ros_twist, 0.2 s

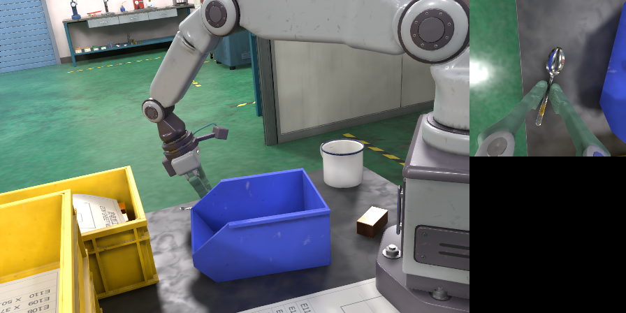R 463 -112 795, -29 -16 -94, -48 88 -1, 5. Camera 24 579 1208, 44 -82 -37, -90 -43 -11

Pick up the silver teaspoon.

twist: {linear: {x: -0.033, y: -0.030, z: 0.027}, angular: {x: -0.02, y: 0.03, z: 0.13}}
gripper: {position: 0.000}
